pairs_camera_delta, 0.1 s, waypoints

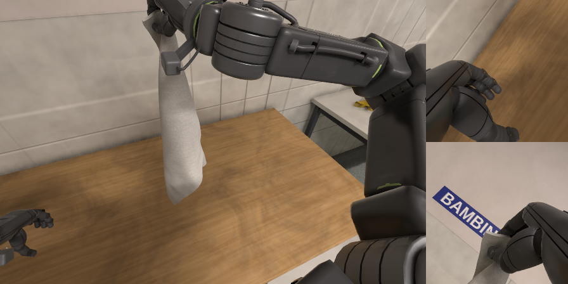R -100 -203 358, -53 -3 85, -35 -90 -24, 0, tips 13 39 101, 14 50 105, 3 48 105, -11 43 102, -23 45 92. L -395 218 468, 0 74 67, 7 67 -74, 49, tips 12 -8 105, 18 -70 105, 3 -70 105, -10 -70 102, -23 -73 92. Base. Head -30 42. Camera 1492, 0 -74 -67

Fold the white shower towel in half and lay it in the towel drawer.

R: position x=-13 y=+0 z=-16 rotation rx=+0.9 ry=-1.1 rz=-0.1 thumb thumb_x=+3 thumb_y=+22 thumb_z=-13 index index_x=+3 index_y=-19 index_z=-8 middle middle_x=+1 middle_y=-7 middle_z=-4 ring ring_x=+0 ring_y=+1 ring_z=+0 little little_x=+0 little_y=+0 little_z=+0 | L: position x=+0 y=+0 z=+0 rotation rx=+0.7 ry=-0.3 rz=+0.3 grip=+1 thumb thumb_x=+0 thumb_y=-1 thumb_z=+0 index index_x=+0 index_y=+1 index_z=+0 middle middle_x=+0 middle_y=+1 middle_z=+0 ring ring_x=+0 ring_y=+0 ring_z=+0 | base forward=+0 left=-1 turn_left=+0.0 | head pan=+0.4 tilt=+0.0
